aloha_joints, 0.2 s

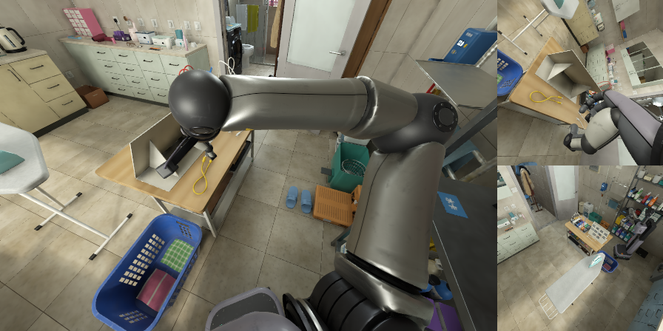R joints 132 38 87 117 90 84 -128, 430 -18 1108, 13 -22 -97, 92 40 4, 14, tips 14 21 91, 14 58 92, 6 37 62, -8 34 55. Torso joints 703. Base. Head -18 48. Camera 127 -26 1375, 64 -21 -74, -31 -95 0
[2.300, 0.665, 1.518, 2.043, 1.565, 1.463, -2.236, 0.18, 0.014, 0.021, 0.091, 0.014, 0.058, 0.092, 0.006, 0.037, 0.062, -0.008, 0.034, 0.055, 0.703, 0.000, 0.000, 0.000, -0.314, 0.836]

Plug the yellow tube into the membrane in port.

[2.296, 0.671, 1.516, 2.042, 1.563, 1.460, -2.241, 0.18, 0.014, 0.020, 0.091, 0.014, 0.058, 0.092, 0.006, 0.037, 0.062, -0.008, 0.034, 0.055, 0.703, 0.005, -0.007, 0.013, -0.316, 0.836]
